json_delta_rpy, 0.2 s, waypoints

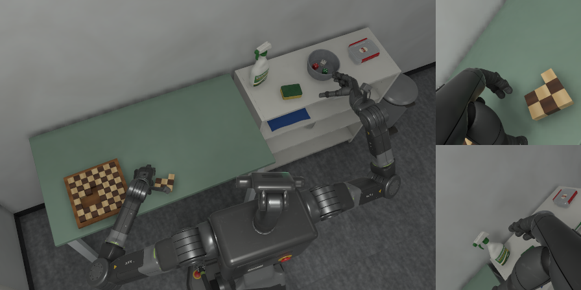R 400 -422 471, 67 60 -44, 63 -77 -9, 96, tips 15 -12 123, 21 106 124, 4 106 125, -13 107 122, -28 104 102. L 393 284 80, 2 0 -100, -94 35 -2, 68, tips 15 -5 124, 24 -88 126, 7 -89 125, -10 -41 66, -21 -39 60. Base. Camera -262 265 1661, 42 -17 -89, -32 -95 3

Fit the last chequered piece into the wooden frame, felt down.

{"right": {"position": {"x": 0.3, "y": -0.4, "z": -0.2}, "thumb": {"thumb_x": -0.1, "thumb_y": 0.1, "thumb_z": 0.0}, "index": {"index_x": 0.0, "index_y": -0.1, "index_z": 0.1}, "middle": {"middle_x": -0.1, "middle_y": -0.1, "middle_z": 0.0}, "ring": {"ring_x": -0.1, "ring_y": -0.1, "ring_z": 0.0}, "little": {"little_x": 0.0, "little_y": -0.1, "little_z": 0.1}}, "left": {"position": {"x": 4.9, "y": -37.6, "z": -17.4}, "rotation": {"roll": 0.0, "pitch": -0.3, "yaw": -3.9}, "grip": 0.72, "thumb": {"thumb_x": 0.1, "thumb_y": 0.3, "thumb_z": 0.0}, "index": {"index_x": 0.0, "index_y": -0.2, "index_z": 0.0}, "middle": {"middle_x": 0.0, "middle_y": -0.7, "middle_z": 0.0}, "ring": {"ring_x": 0.0, "ring_y": 0.0, "ring_z": 0.2}, "little": {"little_x": 0.3, "little_y": 0.0, "little_z": 0.0}}}
